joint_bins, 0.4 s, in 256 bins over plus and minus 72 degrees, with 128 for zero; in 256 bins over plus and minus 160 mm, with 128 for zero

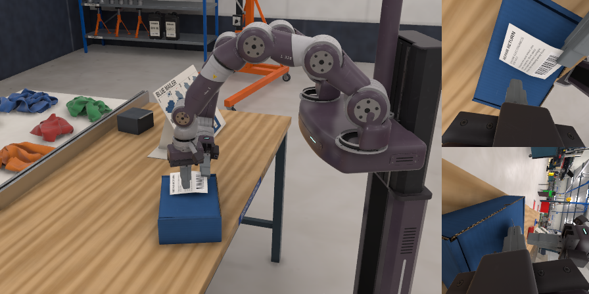R joints 10 58 32 78 -102 -69 -88, 447 -51 122, 4 92 -39, -16 39 91, 0. L joints -18 46 21 76 7 34 -68, 510 30 138, 2 -8 -100, -98 -18 -1, 0. Torso joints 796. Base. Camera 536 1307 821, -9 -91 -41, -99 10 -1

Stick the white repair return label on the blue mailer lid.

123 128 129 128 133 129 128 0 130 137 124 116 143 131 124 3 128 128 128 128
